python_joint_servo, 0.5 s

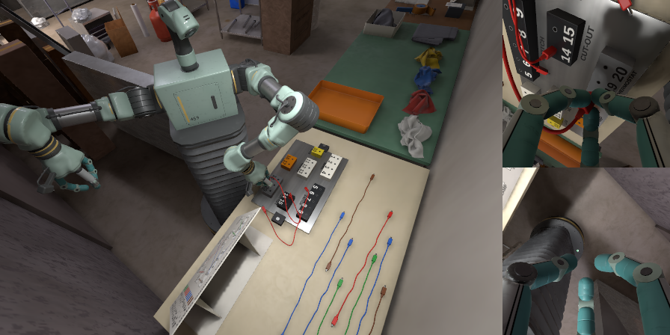R joints 132 67 -99 111 -121 145 -59, 365 -372 428, 0 1 -100, -65 -76 0, 23, tips 0 -20 147, 17 9 146, -17 9 146. L joints 105 12 -133 126 -119 91 -11, 348 178 125, 1 48 -88, -3 -88 -48, 9, tips 0 15 147, 9 2 141, -13 -1 144. Torso joints 438. Base. Camera 857 47 947, -59 8 -80, 27 96 -10
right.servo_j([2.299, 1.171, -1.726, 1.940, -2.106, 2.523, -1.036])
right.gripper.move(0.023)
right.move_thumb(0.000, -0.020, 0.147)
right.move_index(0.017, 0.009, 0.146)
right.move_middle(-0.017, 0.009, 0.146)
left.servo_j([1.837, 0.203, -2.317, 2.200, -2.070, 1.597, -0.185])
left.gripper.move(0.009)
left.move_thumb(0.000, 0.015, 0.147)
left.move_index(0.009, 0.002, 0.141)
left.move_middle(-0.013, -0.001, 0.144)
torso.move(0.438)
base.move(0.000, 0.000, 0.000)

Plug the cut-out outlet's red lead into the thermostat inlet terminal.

right.servo_j([2.301, 1.171, -1.725, 1.940, -2.106, 2.524, -1.036])
right.move_index(0.017, 0.010, 0.147)
right.move_middle(-0.017, 0.010, 0.147)
left.servo_j([1.717, 0.161, -2.351, 2.151, -2.195, 1.639, -0.186])
left.gripper.move(0.000)
left.move_thumb(0.000, 0.014, 0.147)
left.move_index(-0.008, 0.004, 0.130)
left.move_middle(0.003, 0.002, 0.135)
